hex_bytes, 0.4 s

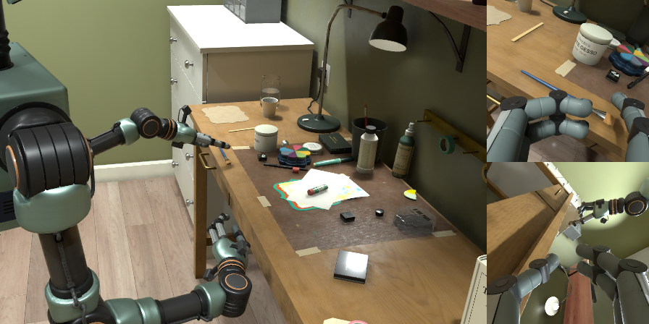R -7 739 1182, -5 -8 100, -77 -64 -9, 19, tips 0 -19 146, 12 17 146, -12 18 147. L -68 700 1583, 76 44 48, 61 -22 -76, 33, tips 0 61 148, 12 11 111, -12 11 111. Camera 741, 2 43 90, 100 -4 0

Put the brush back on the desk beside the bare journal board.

800800800800800800D9C800800800800800800800800800800800800800800800B5E8008597F580084D79080084D78D
